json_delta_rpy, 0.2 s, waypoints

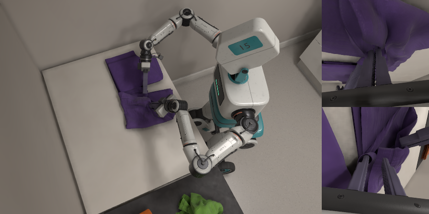R 519 -86 848, 5 77 -64, 4 64 77, 29. L 482 15 861, 47 -44 -77, 69 72 0, 3. Base. Camera 560 737 2243, -8 -45 -89, -100 6 6

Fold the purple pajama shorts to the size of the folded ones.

{"right": {"position": {"x": 0.1, "y": -1.9, "z": -2.7}, "rotation": {"roll": -0.1, "pitch": 0.0, "yaw": 0.0}, "grip": 0.09}, "left": {"position": {"x": 0.0, "y": 0.0, "z": 0.1}, "grip": 0.01}}
